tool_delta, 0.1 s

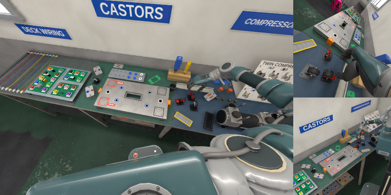R 339 583 391, 0 100 -1, -99 0 17, 48, tips 15 15 124, 24 78 125, 6 78 125, -10 40 66, -21 39 59. Base. Head -10 60. Camera 718, 0 87 49, 100 0 0

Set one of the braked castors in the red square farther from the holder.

R495475532501500486501t500499500i500501500m500500500r500500500l500501499 B500500500 E501500
